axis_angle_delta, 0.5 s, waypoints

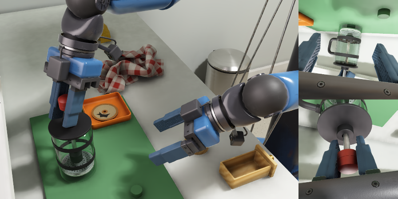R 708 131 173, 37 22 -90, -51 86 0, 28. L 536 197 102, 71 -39 -59, 49 87 0, 86. Base. Camera 746 624 579, -31 -72 -62, -92 39 1

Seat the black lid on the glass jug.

right position: 0.0 0.0 -0.1; rotation: -0.56 0.62 -0.55 0.2; gripper: 4.7
left position: 0.0 0.0 0.0
base: -0.1 0.0 0.0
